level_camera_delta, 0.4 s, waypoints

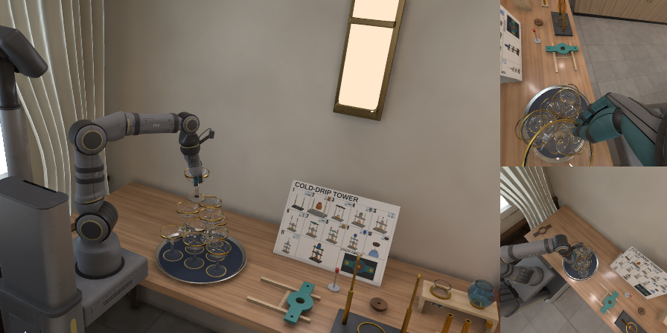R -128 640 1357, 2 81 58, 21 56 -80, 0, tips 12 34 105, 18 46 105, 3 46 105. Base. Camera 977, 3 39 92, 100 -8 0

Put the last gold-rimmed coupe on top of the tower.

R532500484500505500500t501512496i499494498m500496498 B500500500
